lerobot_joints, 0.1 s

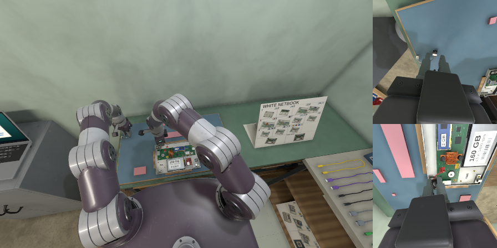R joints -35 51 22 75 -1 32 118, 437 73 87, 0 -1 -100, -99 -13 0, 13. L joints 12 66 15 60 0 40 -34, 559 292 56, 0 0 -100, -39 -92 0, 24. Torso joints 825. Base. Camera 16 -9 851, 57 -9 -81, -16 -99 0
{"right_j1.pos": -35.0, "right_j2.pos": 50.6, "right_j3.pos": 22.4, "right_j4.pos": 75.1, "right_j5.pos": -0.7, "right_j6.pos": 32.1, "right_j7.pos": 118.2, "right_grip.pos": 14, "left_j1.pos": 11.5, "left_j2.pos": 65.8, "left_j3.pos": 14.6, "left_j4.pos": 59.7, "left_j5.pos": -0.1, "left_j6.pos": 39.9, "left_j7.pos": -34.4, "left_grip.pos": 25, "t1.pos": 825.5, "forward.pos": 0.0, "left.pos": 0.0, "turn_left.pos": 0.0}

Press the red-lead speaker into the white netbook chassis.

{"right_j1.pos": -36.4, "right_j2.pos": 54.4, "right_j3.pos": 21.8, "right_j4.pos": 71.8, "right_j5.pos": 0.7, "right_j6.pos": 31.7, "right_j7.pos": 125.6, "right_grip.pos": 0, "left_j1.pos": 11.5, "left_j2.pos": 65.8, "left_j3.pos": 14.6, "left_j4.pos": 59.7, "left_j5.pos": -0.1, "left_j6.pos": 40.0, "left_j7.pos": -34.3, "left_grip.pos": 25, "t1.pos": 825.5, "forward.pos": 0.1, "left.pos": 0.0, "turn_left.pos": 0.0}
